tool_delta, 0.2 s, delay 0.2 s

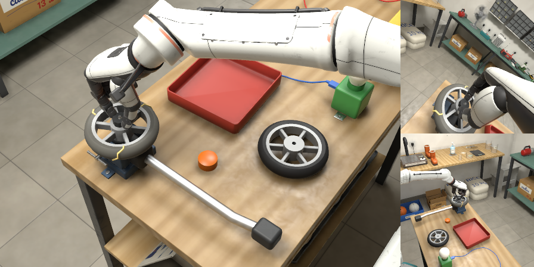R -177 738 683, 2 100 0, -81 1 59, 9, tips 27 45 176, 22 89 177, 10 62 90, -14 58 81, -31 59 73. Camera 878, -1 76 65, 100 1 0

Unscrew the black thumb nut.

R501499500499501456491t496528490i505470489m499501499r499502499l500500500
